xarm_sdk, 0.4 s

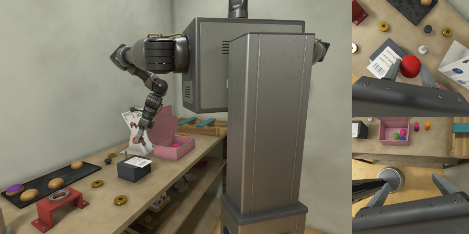R 444 -258 368, 18 38 -91, 91 -43 0, 110. L 378 360 164, 5 44 -90, 98 -20 -4, 50. Base. Camera -550 334 440, 97 -18 -18, -19 -98 -3
right.set_servo_cartesian([443.7, -258.1, 368.3, -179.9, -24.8, 64.8])
right.set_gripper_position(850)
left.set_servo_cartesian([378.2, 360.4, 163.8, -177.7, -26.0, 77.5])
left.set_gripper_position(387)
base.move(0.0, 0.0, 0.0)

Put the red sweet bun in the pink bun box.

right.set_servo_cartesian([443.6, -258.5, 368.4, -179.9, -24.8, 64.8])
left.set_servo_cartesian([414.4, 258.5, 148.5, -178.1, -23.2, 68.3])
left.set_gripper_position(384)
